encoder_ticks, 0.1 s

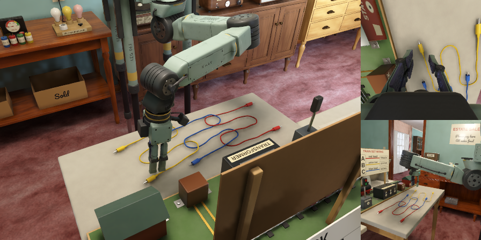R joints -22 102 92 95 77 80 -158, 715 -260 75, 2 -12 -99, -100 6 -2, 38. Torso joints 619. Base. Camera 1258 -431 650, -72 33 -61, 42 91 -1
1795,3210,3098,3124,2921,2958,248,38,619,0,0,2048

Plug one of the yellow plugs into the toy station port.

1801,3207,3103,3114,2919,2955,221,38,619,0,0,2048
